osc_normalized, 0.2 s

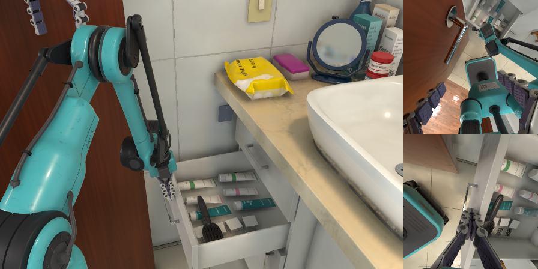R 563 -47 539, 10 -10 -99, 70 -70 14, 0. L 405 98 1080, 0 0 -100, 0 -100 0, 116. Camera -113 -530 1349, 72 39 -57, 48 -88 0

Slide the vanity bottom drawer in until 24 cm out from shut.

[0.097, -0.102, -0.002, 0.000, 0.000, 0.000, 0.99, 0.002, -0.003, 0.000, 0.000, 0.000, 0.000, -1.00]
